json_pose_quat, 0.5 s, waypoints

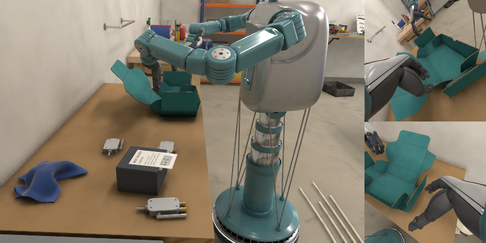R 405 -199 985, -25 49 -84, 97 12 -21, 96, tips 15 -11 123, 21 102 125, 4 105 126. L 522 154 983, -7 0 -100, -6 100 1, 21, tips 16 -30 123, 21 -64 124, 4 -68 125. Base. Camera 415 1293 1331, 0 -92 -40, -100 -1 2
{"right": {"position": [0.405, -0.199, 0.985], "rotation": [0.268, -0.655, -0.700, -0.098], "gripper": 0.096, "thumb": [0.015, -0.011, 0.123], "index": [0.021, 0.102, 0.125], "middle": [0.004, 0.105, 0.126]}, "left": {"position": [0.522, 0.154, 0.983], "rotation": [0.036, 0.028, -0.999, -0.002], "gripper": 0.021, "thumb": [0.016, -0.030, 0.123], "index": [0.021, -0.064, 0.124], "middle": [0.004, -0.068, 0.125]}, "base": [0.000, 0.000, 0.000]}

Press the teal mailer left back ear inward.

{"right": {"position": [0.405, -0.196, 0.973], "rotation": [0.266, -0.655, -0.700, -0.098], "thumb": [0.015, -0.012, 0.123], "index": [0.021, 0.106, 0.125], "middle": [0.004, 0.106, 0.125]}, "left": {"position": [0.524, 0.151, 0.976], "rotation": [0.034, 0.029, -0.999, -0.002], "gripper": 0.029, "thumb": [0.015, -0.025, 0.125], "index": [0.021, -0.069, 0.125], "middle": [0.004, -0.069, 0.126]}}
